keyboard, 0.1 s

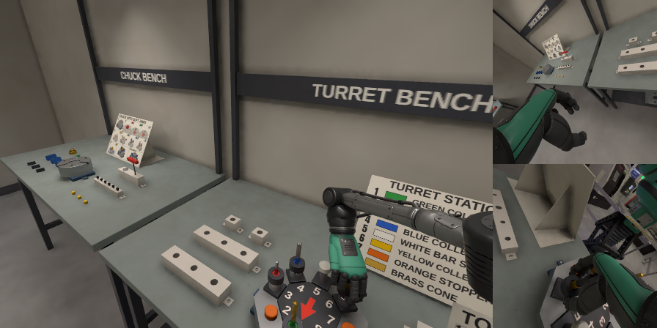R 250 512 413, 1 100 1, -2 1 -100, 37, tips 15 17 125, 25 70 126, 6 69 126, -10 40 66, -22 39 60. L -466 250 284, -2 100 -2, 16 -2 -99, 43, tips 15 -17 125, 24 -76 125, 6 -76 125, -10 -41 66, -22 -39 59. Base. Head -8 22. Camera 632, 0 40 92, 100 0 0

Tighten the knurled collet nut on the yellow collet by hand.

R> w1 e11 x15 thumb 0 4 0 index 0 -5 0 middle 0 3 0
